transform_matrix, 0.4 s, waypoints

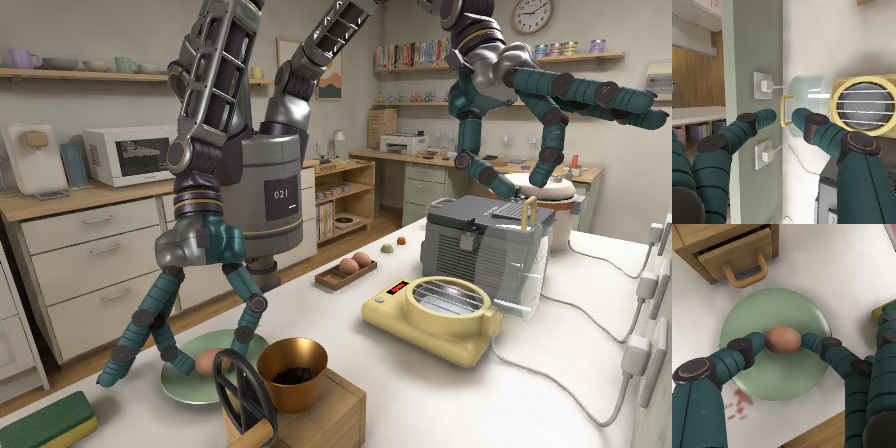R 629 -551 38, 45 -27 -85, -44 -90 6, 52, tips 0 -42 232, 37 140 225, 0 38 234, -37 140 225. L 962 -178 321, 49 -37 -78, -85 0 -53, 22, tips 0 26 232, 37 -164 207, 0 -24 234, -37 -164 207. Camera 1118 -777 436, -63 70 -33, 74 67 -1
right matrix: 0.778 -0.436 0.453 0.629 -0.343 -0.898 -0.274 -0.551 0.526 0.058 -0.848 0.038; gripper: 0.052; thumb: 0.000 -0.042 0.232; index: 0.037 0.140 0.225; middle: 0.000 0.038 0.234; ring: -0.037 0.140 0.225
left matrix: -0.200 -0.846 0.495 0.962 -0.928 0.001 -0.373 -0.178 0.315 -0.534 -0.785 0.321; gripper: 0.022; thumb: 0.000 0.026 0.232; index: 0.037 -0.164 0.207; middle: 0.000 -0.024 0.234; ring: -0.037 -0.164 0.207

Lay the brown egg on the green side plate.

right matrix: 0.781 -0.436 0.448 0.629 -0.344 -0.898 -0.274 -0.551 0.522 0.060 -0.851 0.052; gripper: 0.058; thumb: 0.000 -0.046 0.232; index: 0.037 0.140 0.226; middle: 0.000 0.040 0.234; ring: -0.037 0.140 0.226
left matrix: -0.204 -0.842 0.499 0.979 -0.926 0.001 -0.376 -0.182 0.317 -0.539 -0.781 0.301; gripper: 0.016; thumb: 0.000 0.024 0.231; middle: 0.000 -0.023 0.234
